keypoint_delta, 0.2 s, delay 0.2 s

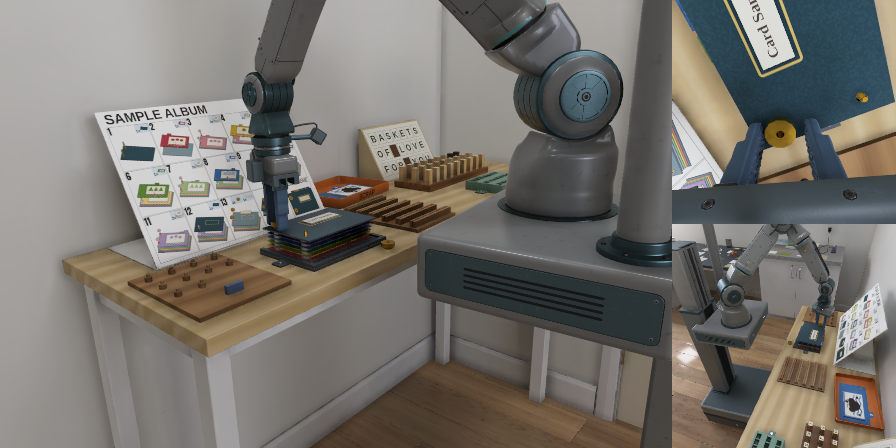R -117 272 934, 0 100 -1, 48 0 -88, 35. Base. Camera 338, -1 29 96, 100 4 0

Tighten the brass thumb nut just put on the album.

R500499502472500454529500543 B500500500
